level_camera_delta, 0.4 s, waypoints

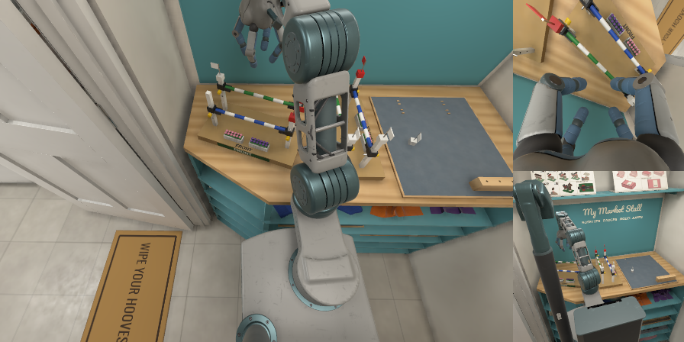R 8 401 628, -2 100 3, -93 -3 36, 62, tips 0 -40 158, 41 0 157, 0 40 157, -41 0 157. Base. Camera 673, 0 87 50, 100 0 0

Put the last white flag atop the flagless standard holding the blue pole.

R528531493497500498501t500500499i500500500m500501500r500500500 B500500500
